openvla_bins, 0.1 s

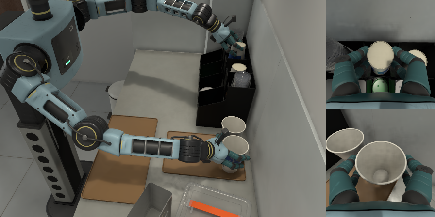R 248 149 959, 76 10 64, 47 60 -65, 96, tips 19 -56 131, 19 56 131, -19 56 131, -19 -56 131. L 328 -271 1203, 76 55 35, -13 66 -74, 45, tips 19 30 131, 19 -31 131, -19 -33 131, -19 32 131. Base. Camera 855, 0 -74 -67

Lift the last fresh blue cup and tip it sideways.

128 128 128 128 128 128 218 128 128 128 128 128 128 128 128 128 128 128 128 128 128 128 128 128 128 70 128 128 128 128 128 128 128 128 128 128 128 128 128 128 128
